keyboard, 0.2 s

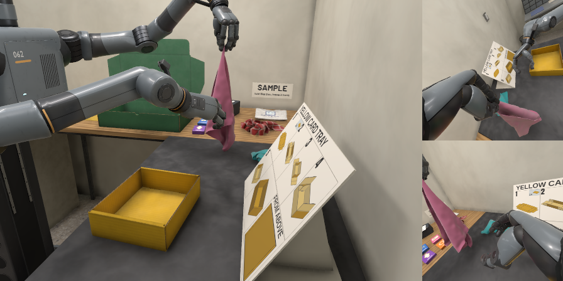R -20 230 807, -3 63 78, 100 2 2, 52, tips 17 12 123, 27 81 125, 6 81 125, -16 81 121. L 41 47 1026, 0 100 0, -47 0 88, 0, tips 16 -36 122, 23 -46 123, 6 -49 124, -13 -48 121. Base. Camera 444, 0 35 93, 100 -1 0

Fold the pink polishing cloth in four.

R> a6 f10 s1 i4 q1 L> a4 r1 s5 e3
